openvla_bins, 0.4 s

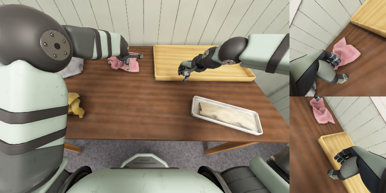R 196 -105 554, 0 57 82, -23 -80 55, 34, tips 13 16 104, 18 63 105, 3 64 105, -11 65 102. L -101 -184 623, -1 53 85, 14 84 -52, 38, tips 13 -14 105, 18 -64 106, 3 -64 105, -10 -65 103. Base. Head 0 55. Camera 524, 0 -57 -82

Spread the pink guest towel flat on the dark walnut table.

138 131 128 129 112 105 116 128 126 128 128 129 128 129 128 128 128 128 128 147 106 167 132 118 115 117 128 127 128 128 128 128 128 128 128 128 128 128 128 128 128 128 128
